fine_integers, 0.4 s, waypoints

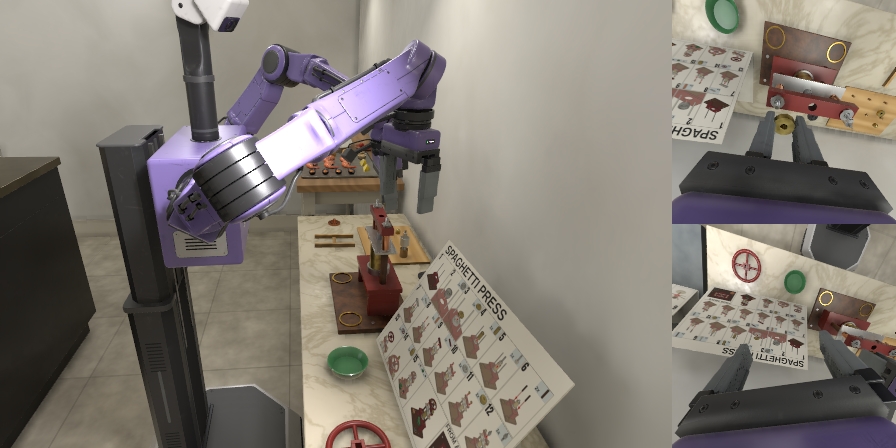R 439 -312 412, 0 0 -100, -41 91 0, 94. L 470 -90 313, 13 0 -99, 1 100 1, 27. Base. Camera 229 -991 673, 12 90 -41, 99 -12 1
43856,-31198,41175,6512,-30715,24,9400,46974,-9006,31315,130,30103,69,2698,0,0,0

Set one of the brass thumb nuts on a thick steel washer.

43851,-31192,41169,6513,-30719,21,9400,46130,-10215,30500,310,30103,-69,0,0,-2,0
